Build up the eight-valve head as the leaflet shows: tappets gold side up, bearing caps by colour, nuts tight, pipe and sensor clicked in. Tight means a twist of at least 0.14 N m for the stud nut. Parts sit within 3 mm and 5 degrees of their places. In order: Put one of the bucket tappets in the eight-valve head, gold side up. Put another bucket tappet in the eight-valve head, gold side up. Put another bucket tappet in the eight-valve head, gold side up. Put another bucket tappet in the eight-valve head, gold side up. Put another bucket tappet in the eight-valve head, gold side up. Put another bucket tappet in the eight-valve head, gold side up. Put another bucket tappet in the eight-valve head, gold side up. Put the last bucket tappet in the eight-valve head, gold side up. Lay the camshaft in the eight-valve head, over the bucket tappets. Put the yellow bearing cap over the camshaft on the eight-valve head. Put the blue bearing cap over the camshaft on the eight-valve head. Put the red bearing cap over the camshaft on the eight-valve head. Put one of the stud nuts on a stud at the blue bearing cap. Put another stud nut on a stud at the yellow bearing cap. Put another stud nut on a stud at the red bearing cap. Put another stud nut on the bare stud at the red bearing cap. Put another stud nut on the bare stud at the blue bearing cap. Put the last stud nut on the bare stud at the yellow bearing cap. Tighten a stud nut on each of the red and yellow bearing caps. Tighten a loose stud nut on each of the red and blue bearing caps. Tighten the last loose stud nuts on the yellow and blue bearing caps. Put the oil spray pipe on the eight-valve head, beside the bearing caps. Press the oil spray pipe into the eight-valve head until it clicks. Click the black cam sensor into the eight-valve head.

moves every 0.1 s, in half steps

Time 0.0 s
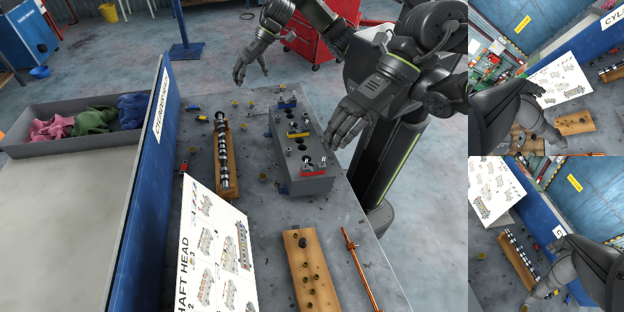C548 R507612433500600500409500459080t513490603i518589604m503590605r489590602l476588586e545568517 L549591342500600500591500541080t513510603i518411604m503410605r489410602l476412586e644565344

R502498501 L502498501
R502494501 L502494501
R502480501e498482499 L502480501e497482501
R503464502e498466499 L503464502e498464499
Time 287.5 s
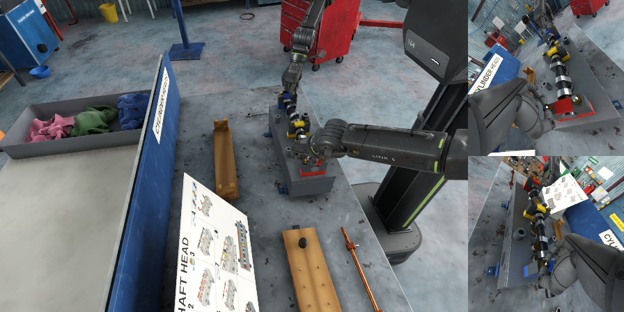C548 R548652466501600502447503415002t515528590i515550592m506537554r492533549l482533544e596582544 L542652375501600498544497410002t515472590i516450591m505463555r492467549l482467545e606583314

R502496501497640505500t501505498i502491495l500501499 L505498503504638501500m500499498e424524567
R500494500497620508500t501506498i502489494m500501499r500501499 L505496503506618499500t501494498i502509496r500499499l500499499
R500494500497578508500l500501500 L503496502506576499500t501493497i502510495r500499499
Rt501507497i502489494 L503496502t501492497i502511495
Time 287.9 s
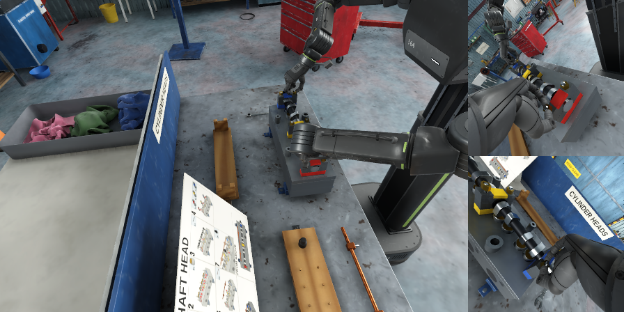C548 R548652466501600501404501472003t515528590i515550592m506538553r492535548l482534543e596590542 L542652376500600500472500404003t515472590i516451591m505462553r492465548l482465543e596586323

Rr499501499 Lt501493497i501509495r500499499
Rt501507497i502491495 Li501508496
R503496499499502502500t500506497i501492495 Lt501494497i501507496r499499500
Rt500504498i501493496 Lt501496498i501505497
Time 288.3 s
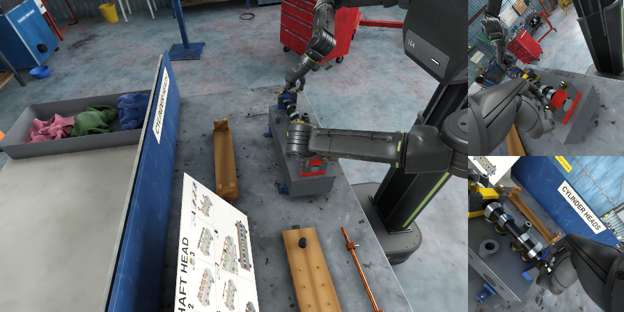C548 R548652466500600500402500478003t515528590i515549592m506538553r491536547l482535543e595591541 L542652376501600501467501406003t515473590i516451592m505462553r492464547l482465543e595587324

R503496499t500503498i501494496 Lt500497499i500504498m500500501
Rt500503499i501495497 Lt500498499i500503498m500501502r500500501l500500501
Rt500502499i501496497 Lm500501503r500501502l501501502
Rt500503499m500500501r500500501 Lr500501503
Lt501497499m500500502
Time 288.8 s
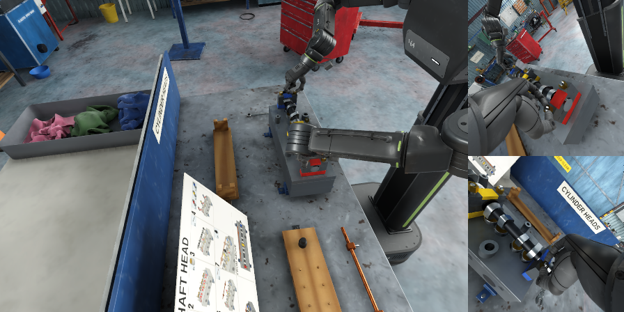C548 R548652466499600500402499478004t514527590i515549591m506538553r491536547l482535543e595591541 L542652376501600501467501406003t515473591i515451591m505463555r491465549l482466545e595587324

Ri501495497 Lt501496499i501505498m500499500r500499500
Rt501505498i501494497 Lt501495498i501506497m500499499r500499498l500499499
Ri501494496r500500499 Lm500500498
Rt501506498i502493496m500500499 Lm500500498l500499498
hold
Ri501493496 Li501505498
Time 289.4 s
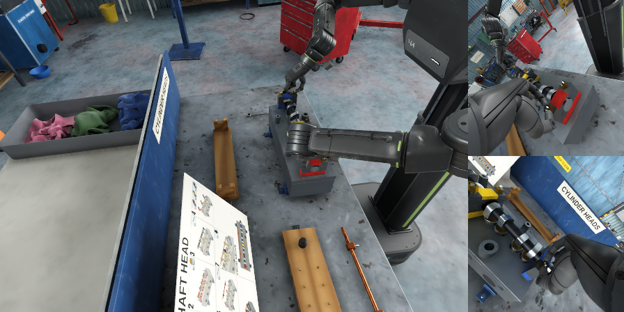C548 R548652466499600500402499478003t515527590i516549591m506538553r491536547l482535543e595591541 L542652376501600501467501406003t515473591i515451591m505462554r492464548l482465543e595587324

Rt500504499i500495498 L503498499499502502500t500497499i500504498
R504498498500506500500t500501499i500498499 L503500499499506502500t500499500i500501500
R504498501500500500500t500499500i500501500 L503500499500500500500t500501500i500499500
R504500498501458498500t500498500i500501500 L501500498500458500500t500502500e519492479
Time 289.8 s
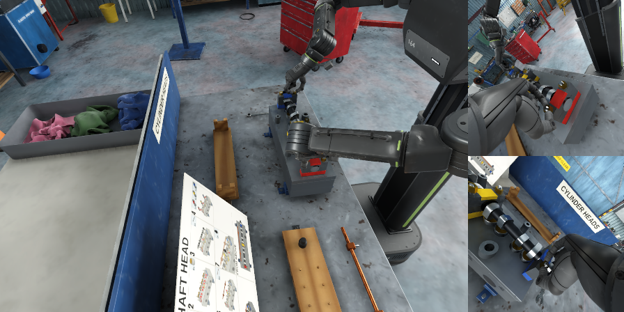C548 R548652466500600500402500478005t515527591i516550592m506538553r491536547l482535543e595591541 L542652376500600500467500406005t515474591i515450592m505462554r492464548l482465543e595587324

R504500498501410498500t500498500i500502500 L501500498500410500500t500502500i500498500
R504500498500382500500t500497500i500502500 L502500497500382500500t500503500i500497500
R503496499497374501500t500497500i500504499e502446511 L503498495502374501500t500503500i500496500e557468447
R498494499496378502500 L504496498502378501500i499496499
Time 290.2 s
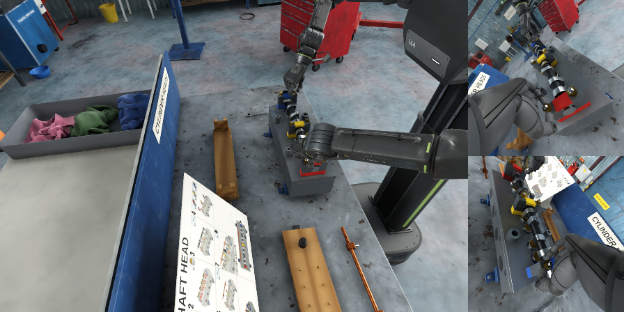C548 R549652465502600502434503425009t514523591i515554591m506538553r491536547l482535543e598586544 L542652375501600498528498404010t515477591i515446592m505462554r492464548l482465543e603583316

R493492500495384504500 L503496499503382502500
R492494497495388504500i500501500m500499504r500500503l500500501 L505496503503388502500m500500501r500500501l500500501e532490478
R495494497494384501500i499501501m500500505r500499503l501498503 L507496504506384502500i500499500m500501504r500500503l501502502e536540483
R499494494494374501500t500501500i499500501m500499509r500498507l500498504 L503496502505374503500t500499500m500501508r500502505l500502504e527564492
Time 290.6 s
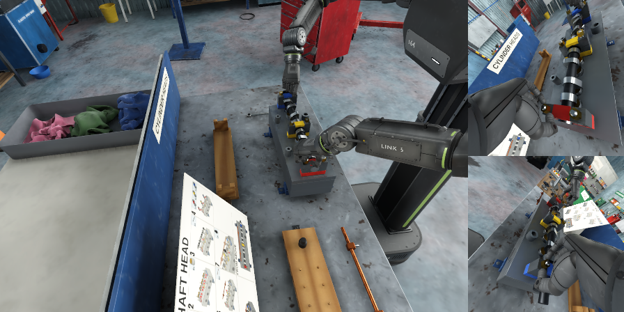C548 R548652466500600502491502400011t515523591i515556592m506537557r491535550l482534545e593582542 L543653375503600499579497439011t515478591i514444591m505463556r492465550l482466545e609581312

R504494493496362499500t500505500i500495500r500499506l501498506 L499494497501360506500t500495500i500504501m500501508r500502506l500502506
R506494492496354499500e425520421 L496492495500352507500r500501505
R506496494496374499500r500500502e430512422 L495492497502372508500i501505500
R505496496497412498500t500498500i500499500e451498443 L497494498500410507500t500498500i500500499
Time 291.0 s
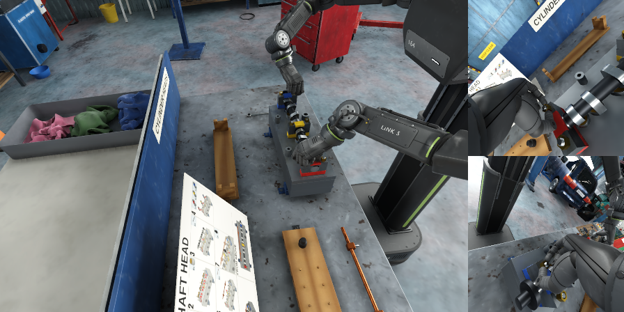C548 R548652465500600499561500420004t515526591i515551591m506536562r491534555l482532550e583585531 L542652375501600501600499508005t515473591i515448592m505464563r492466556l482468550e608590314

R504496498t500506496i501494496m500500499r500500499l500501499
R506498499500488500500t502516490i503485490m500500497r500500497l500500498 L503496499499486502500t500496497i501507497m500500499r500500499
R503498499502532501500t503525483i505479483 L503498499499530502500t502485491i504517491m500500498r500500498l501499498
R502498501502580501500i505480485m500500497l501500498 L500500500498580499500t503477483i505523483m500500497r500500497
